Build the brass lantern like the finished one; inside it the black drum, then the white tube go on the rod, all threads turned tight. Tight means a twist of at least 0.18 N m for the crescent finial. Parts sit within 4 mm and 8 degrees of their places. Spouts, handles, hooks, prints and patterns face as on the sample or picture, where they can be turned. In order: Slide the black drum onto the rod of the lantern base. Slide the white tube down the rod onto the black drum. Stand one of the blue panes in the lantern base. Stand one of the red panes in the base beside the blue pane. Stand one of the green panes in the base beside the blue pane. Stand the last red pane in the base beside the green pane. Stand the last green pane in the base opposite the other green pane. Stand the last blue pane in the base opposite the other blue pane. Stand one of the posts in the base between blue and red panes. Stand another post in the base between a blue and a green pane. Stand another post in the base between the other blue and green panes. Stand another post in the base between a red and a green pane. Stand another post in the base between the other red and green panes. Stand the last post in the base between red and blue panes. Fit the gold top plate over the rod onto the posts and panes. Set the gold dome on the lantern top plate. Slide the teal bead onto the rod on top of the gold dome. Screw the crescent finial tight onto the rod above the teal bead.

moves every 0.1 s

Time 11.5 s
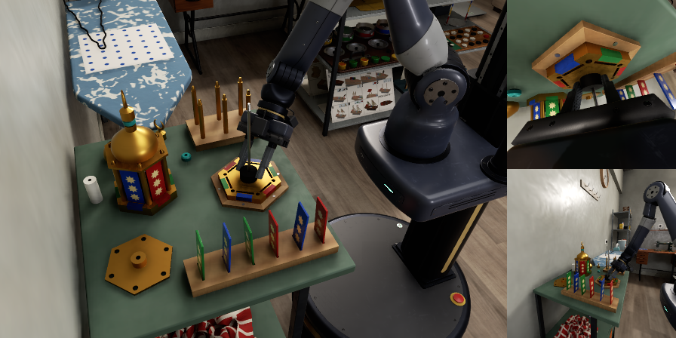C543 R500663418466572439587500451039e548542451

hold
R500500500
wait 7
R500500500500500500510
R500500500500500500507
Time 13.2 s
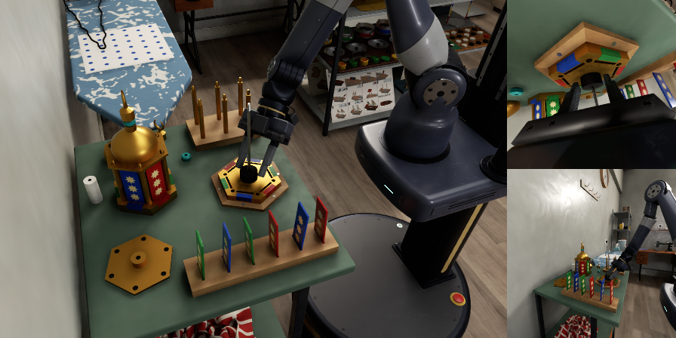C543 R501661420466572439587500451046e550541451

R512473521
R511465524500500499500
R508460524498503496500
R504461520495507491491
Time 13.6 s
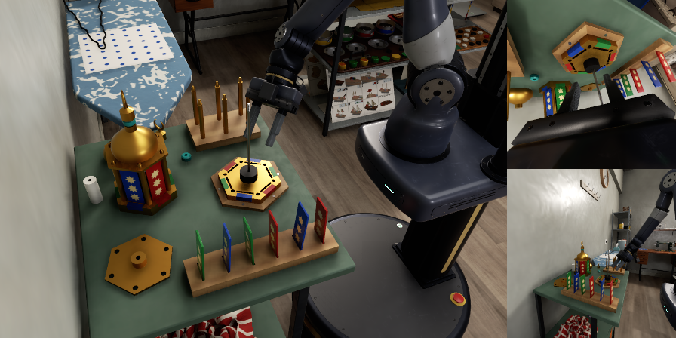C543 R505646430467572439586495448046e565533454

R500467515491512485500
R498475510488516480500
R497478507487519477500
R496478507488519476500
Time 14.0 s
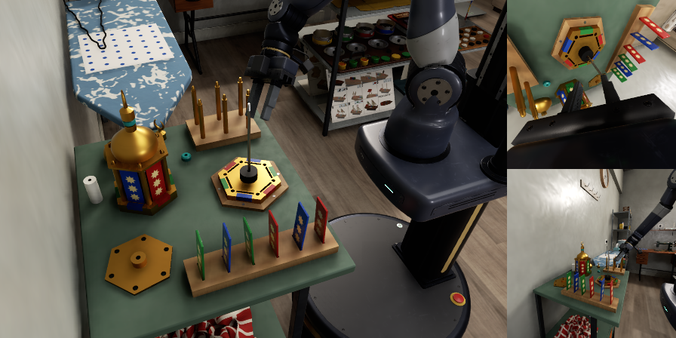C543 R505635435473570434564463433037e573530454

R494479506488518476500
R491480505489518476500
R488482503489518475500
R486483501490519474500
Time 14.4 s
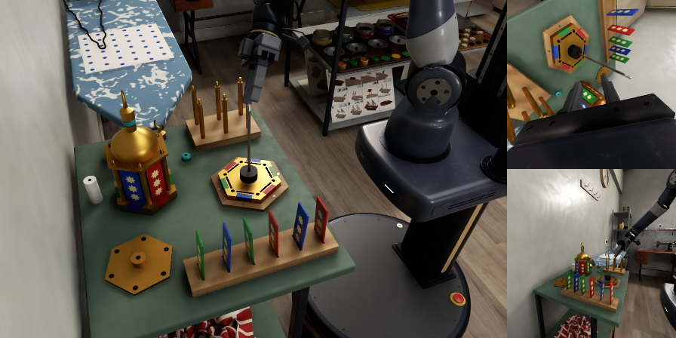C543 R500627436480568430526434429037e572531455

R483485500490518474500
R481487498491517475500
R481491497492516477500
R482494496494514480500
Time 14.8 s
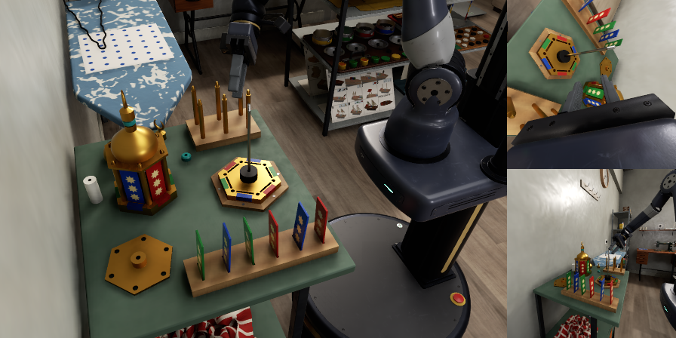C543 R492622436486566426483425436037e566533457

R484495496496509486500
R487496497497505493500
R493498498
R497499499500501499500
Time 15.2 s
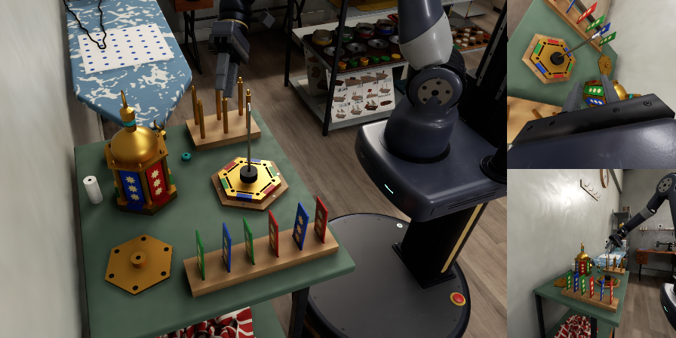C543 R488621435488565425471425440037e561535457

hold
hold
B500499500
B501491500
B503478500
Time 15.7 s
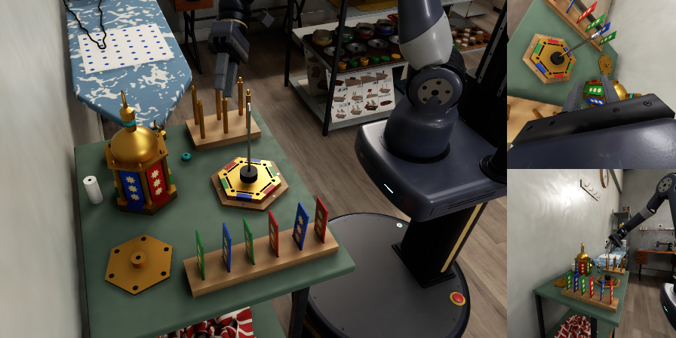C543 R487621435488565425471425440037e560535458

B506463500
B507451500
B508445500
B508445500
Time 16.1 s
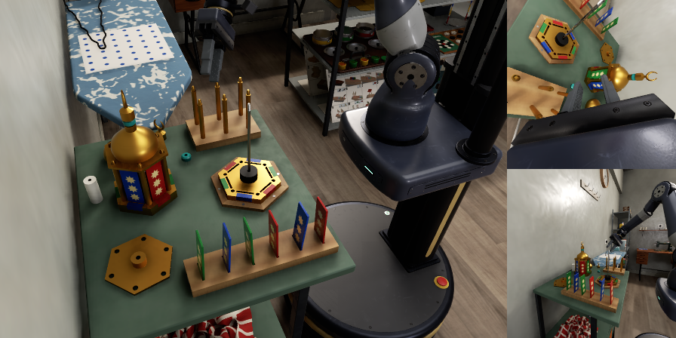C543 R478621453488565425471425440037e551535475

B507452499
B505462499
B503477500
hold
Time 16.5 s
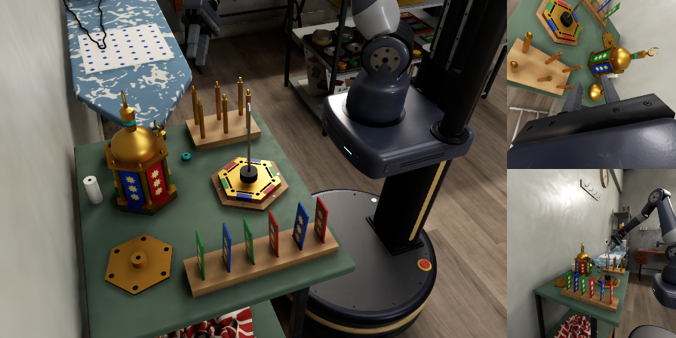C543 R469621469488565425471425440037e543535490

hold
hold
hold
hold
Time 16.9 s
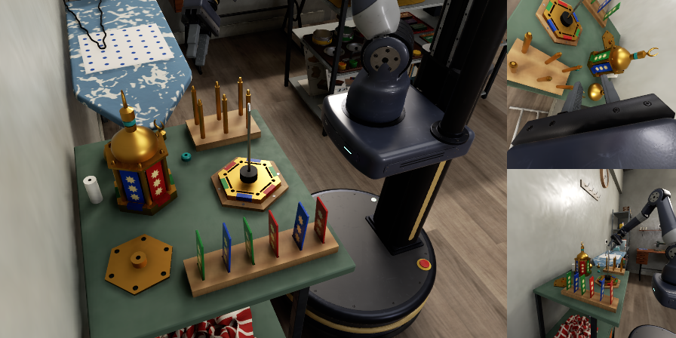C543 R470621468488565425471425440037e543535490

hold
hold
R492501494500501499500
R483503488499502496500
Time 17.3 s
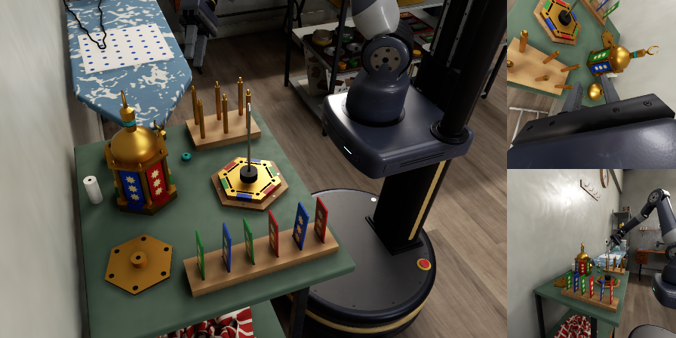C543 R467621466488565425469426441037e542536490

R475506483497506490500
R470507479496510484500
R464508475495514478500
R460508473494516474500
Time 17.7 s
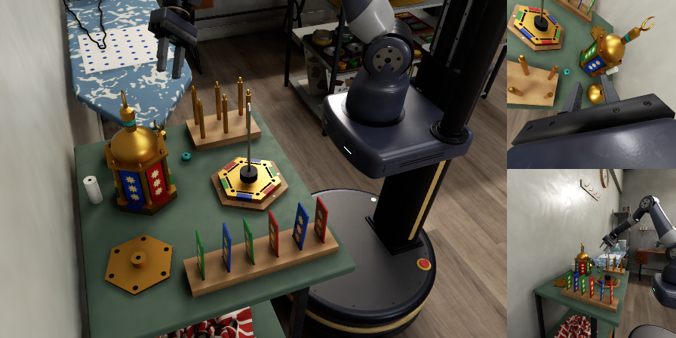C543 R453624457493563423441435452037e530542489

R459509472494516472500
R459509472495516472500
R460511471496516472500
R462512470496516472500
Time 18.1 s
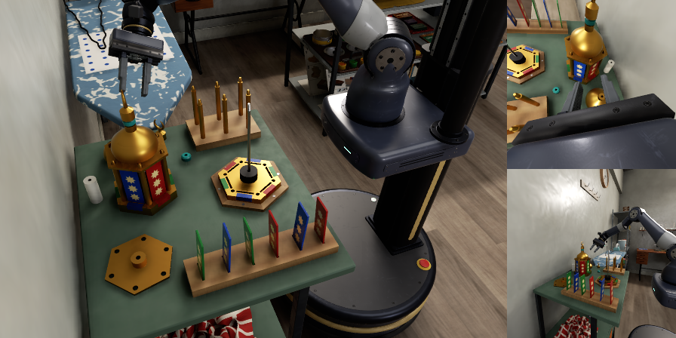C543 R435629444500559419410464474037e513557485

R463514469496516471500
R466517469497515473500
R470520468498511480500
R475521469499506489500
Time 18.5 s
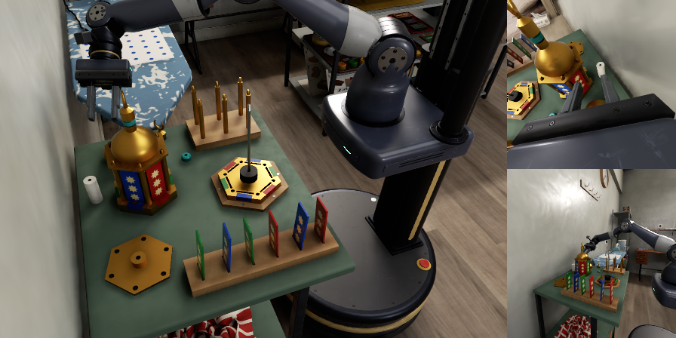C543 R421637430505556417400497492037e500577479

R482524471499503495500
R488525473
R494525476
R498525479
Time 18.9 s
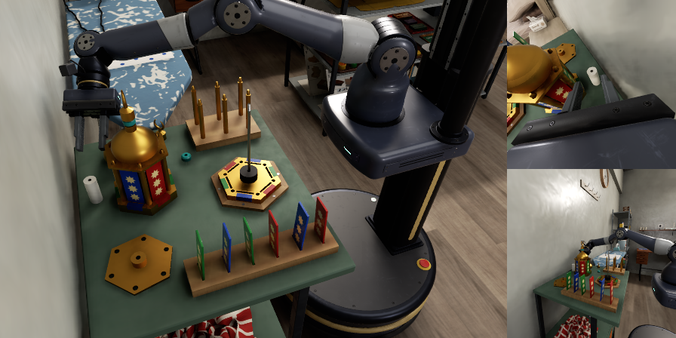C543 R416648419506555417400500493037e494591473

R501522483
R502517486
R501510492
R501505496
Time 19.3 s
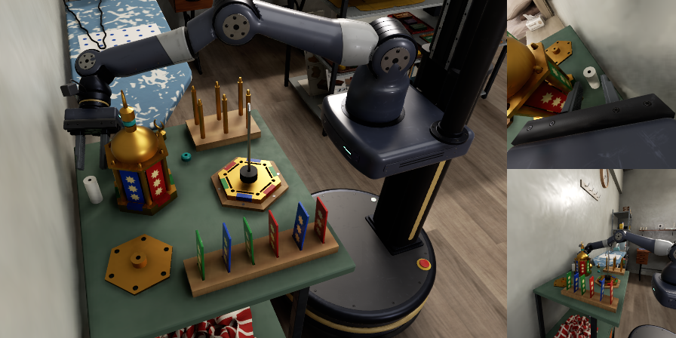C543 R416655414505555417400500493037e493596470

hold
R501499500
hold
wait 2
R501502495
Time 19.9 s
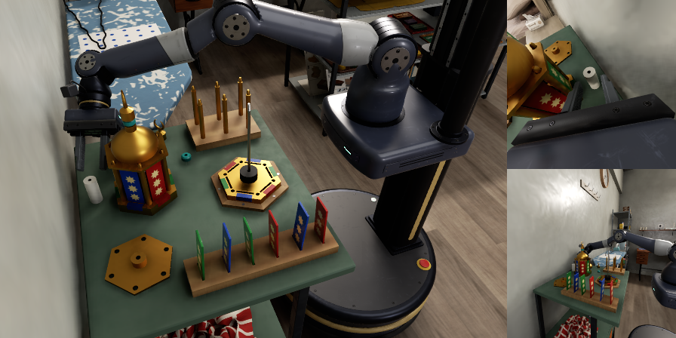C543 R416655414505555417400499493037e493596470

R502505490
R503508487
R502508487
R502507489
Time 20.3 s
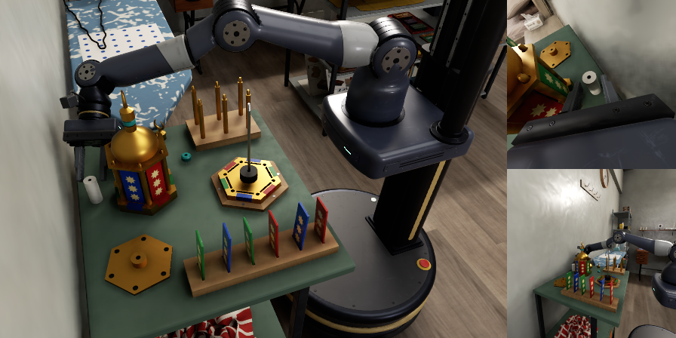C543 R417659408505555417400499493037e493598467

R502505491
R502502495
hold
hold
R500499501500500500463
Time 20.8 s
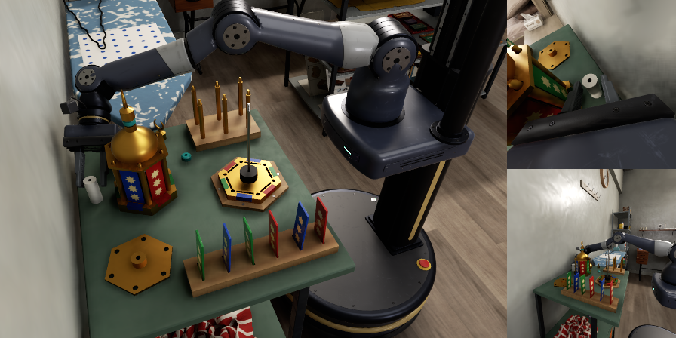C543 R417660406505555417400499493037e493599466

hold
hold
hold
hold
hold
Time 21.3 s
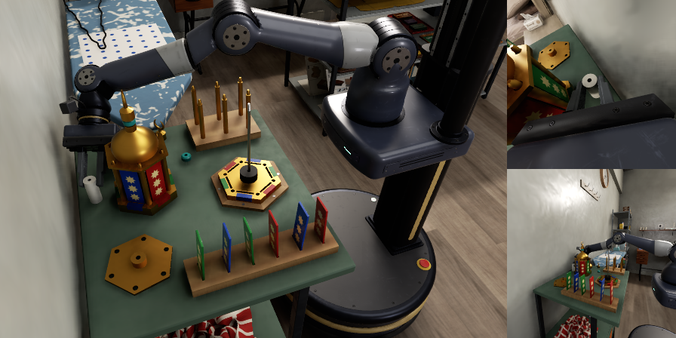C543 R417660406505555417400499493025e493599466

R501489506
R500478512
R500465520
R500459525
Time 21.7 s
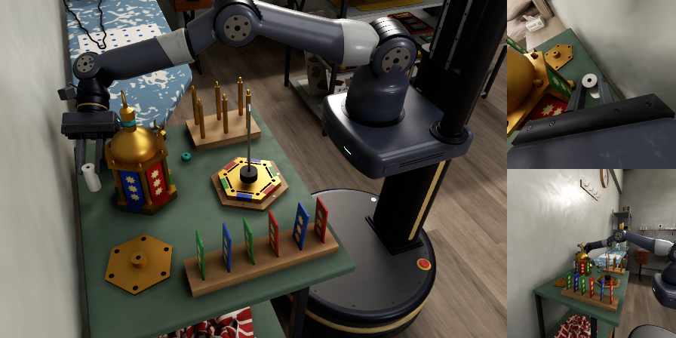C543 R417652411505555417400499493025e494594468

R500454529
R501454529
R506455528500501500500
R512457526500502500500
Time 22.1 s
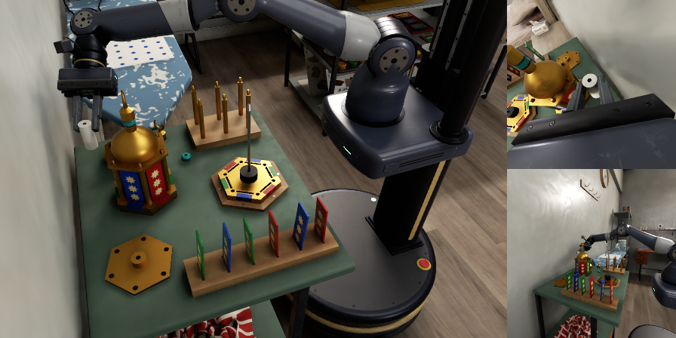C543 R417633423505555417400500494025e497582475

R520459523500504500500
R527462520501506500500
R535464518501507500500
R540467515500506500500
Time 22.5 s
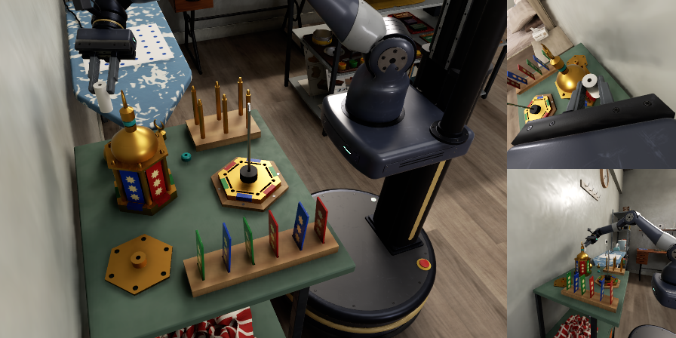C543 R428616432497555417400499503025e511559479

R543471510500506499500
R545474507501506499500
R548478502501506500500
R549481498500506500500
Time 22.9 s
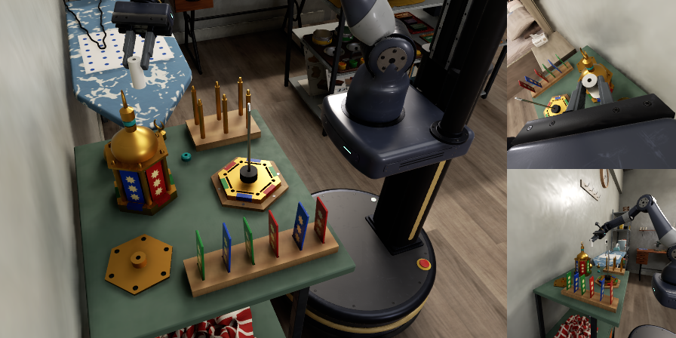C543 R447605435489556418401499512025e532541480

R550485492500506500500
R552489488500507500500
R552492485500507500500
R551494483500506499500
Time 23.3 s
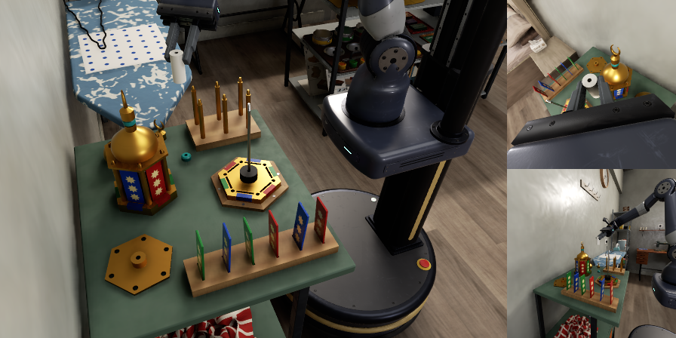C543 R469600430480555419403499523025e556530478

R551495482499506499500
R551496482499506500500
R549499483500505500500
R546503484500504500500
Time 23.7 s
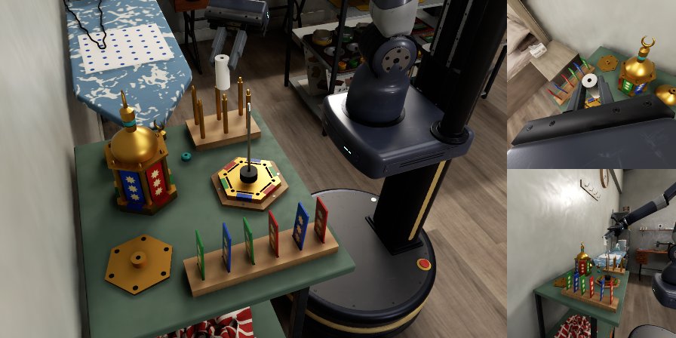C543 R491599422473555421405499532025e580526478

R533509489
R520513493
R508510497
R502505499
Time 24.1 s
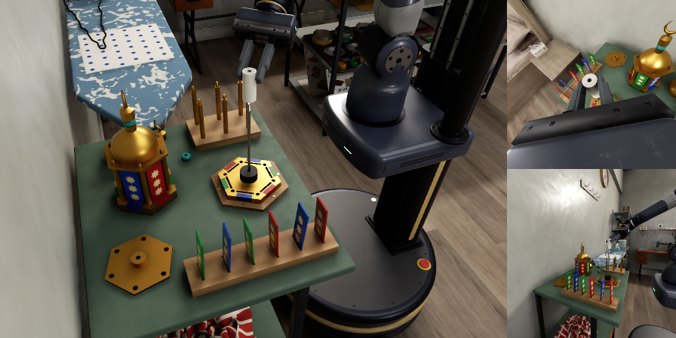C543 R501603418472555421406499533025e587526479

hold
hold
R500500501
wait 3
R499501500
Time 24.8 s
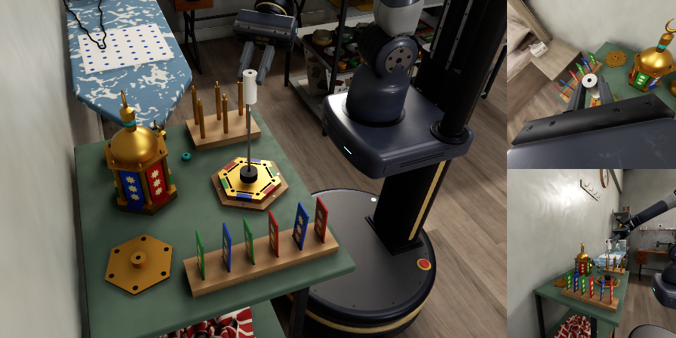C543 R501604418472555421406499533025e587526479

R498502499500501500500
R498503499
R500505500
R500505501
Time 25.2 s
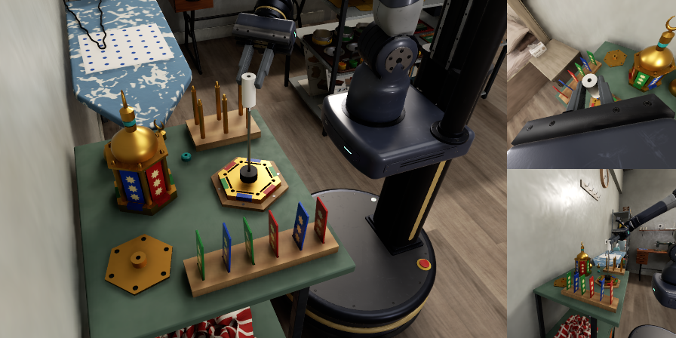C543 R500606418471555421406499534025e585526479

R500505501
R500505500
R500505500
R500505501
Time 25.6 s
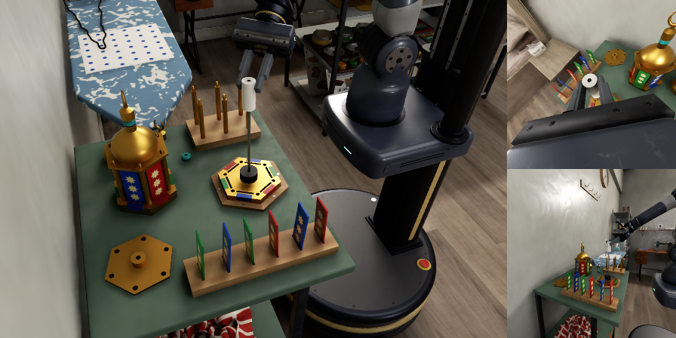C543 R500608418471555421406499534025e584526479

R500505501
R500505500
R500505500
hold
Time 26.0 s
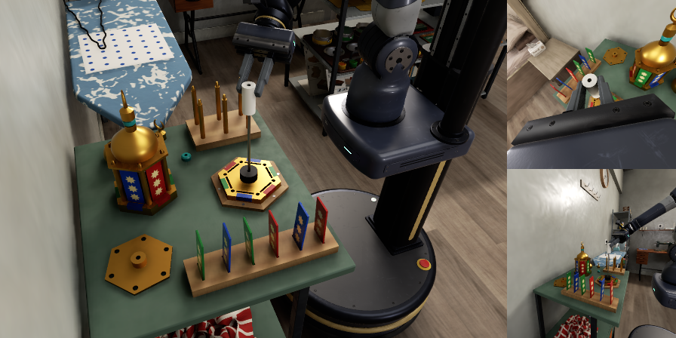C543 R500610418471555421406499534025e582526478

R500501501
hold
hold
R500509500
R500520500
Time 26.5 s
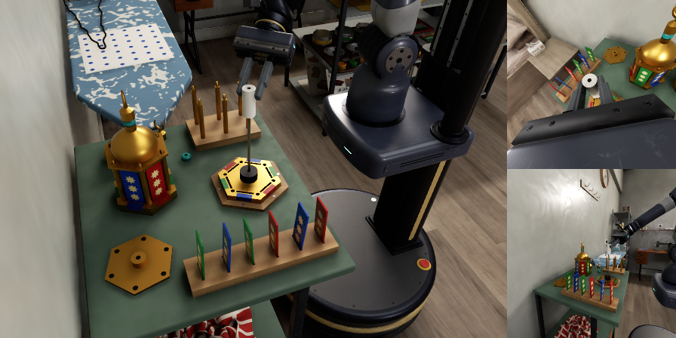C543 R500613418471555421406499534025e581526478

R500531501
R500537501
R500541500
R500542500
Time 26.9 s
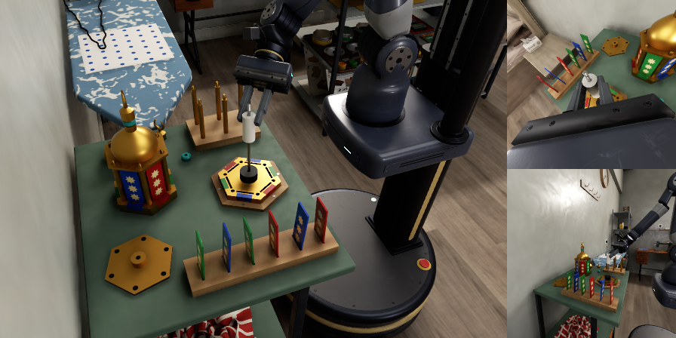C543 R500629418471554421406499534025e566527475

R500541501
R500541501
R500535501
R500529500
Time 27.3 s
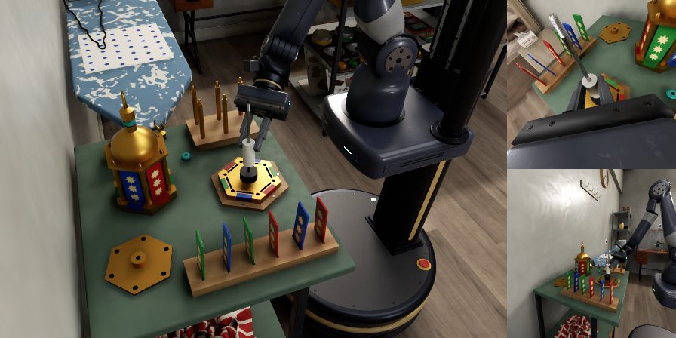C543 R500645418471554421406499534025e547533471

R501519500
R501511500
hold
R500500501
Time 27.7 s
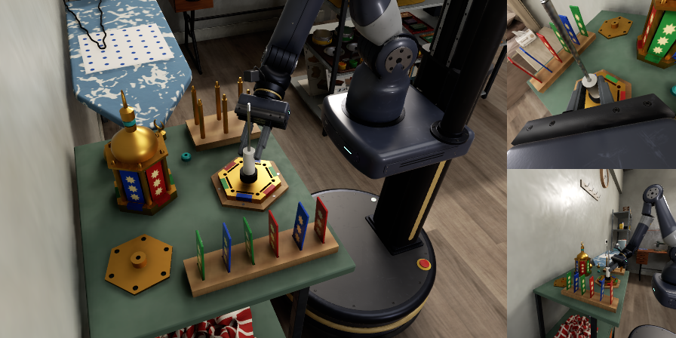C543 R500650418471554421406499534025e540537469

R500500501
hold
R500500500500500500511
hold
hold
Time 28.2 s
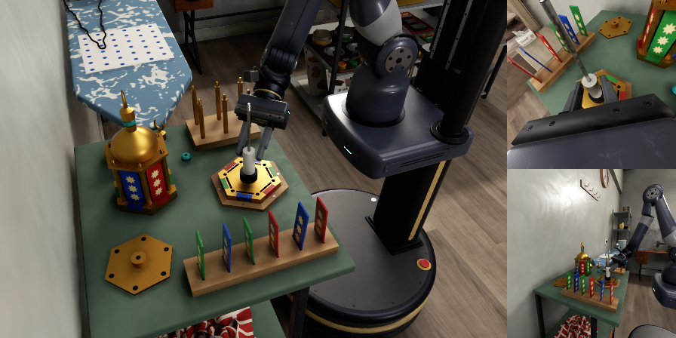C543 R500650418471554421406499534036e539537469

hold
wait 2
R503492508
R507484516500499499500
R512480519502494499500
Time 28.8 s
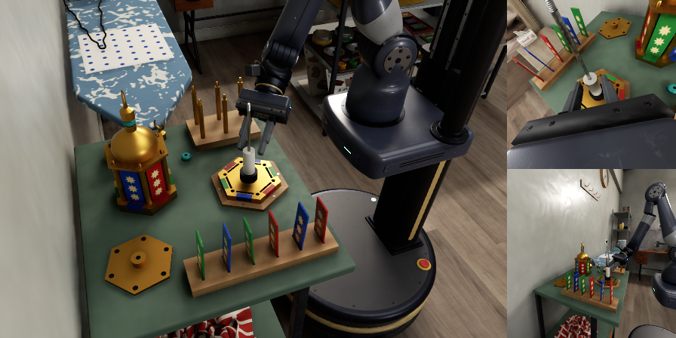C543 R502646421472554421406500533036e544534472

R516481516505488499516
R523486510509481498500
R528490504513474498500
R530494500515471499500
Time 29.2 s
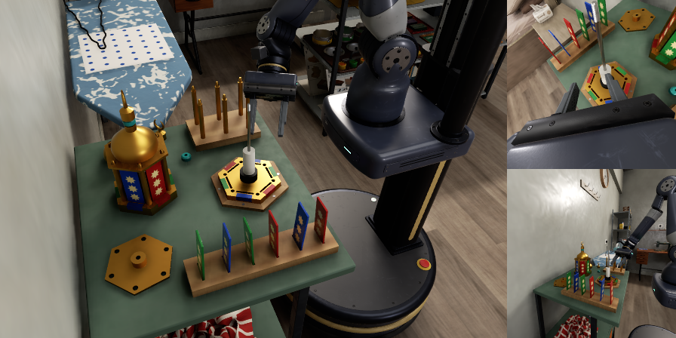C543 R511640425495565424400499507052e557529475

R530497497515471501500
R529498492515470503500
R526497487514469504500
R521496482514470505500
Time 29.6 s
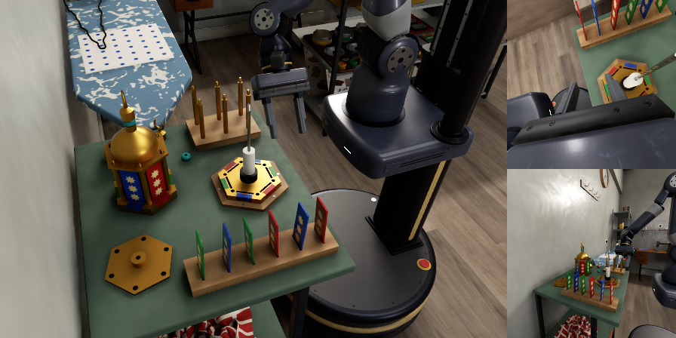C543 R523639422521580444407499463052e563528472

R516496478513470507500
R512496475512470509500
R508497473511470509500
R505496473509471510500
